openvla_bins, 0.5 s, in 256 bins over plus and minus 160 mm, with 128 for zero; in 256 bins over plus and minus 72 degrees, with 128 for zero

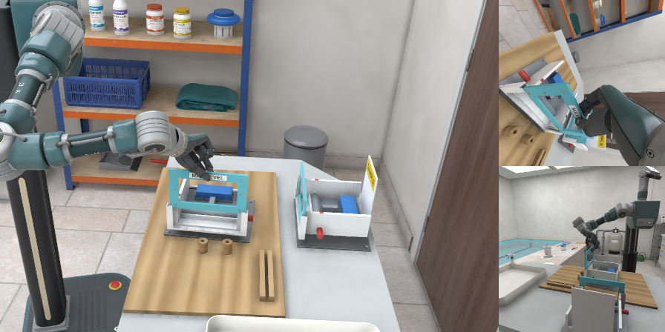R -102 20 1283, 54 72 45, 3 -55 84, 0, tips 15 40 123, 23 55 125, 6 54 125, -10 43 56, -22 42 51. Base. Camera 874, 5 -86 -51

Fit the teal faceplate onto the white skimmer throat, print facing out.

128 134 131 128 128 128 0 128 128 128 128 128 128 128 128 128 128 128 128 128 128 128 128 128 128
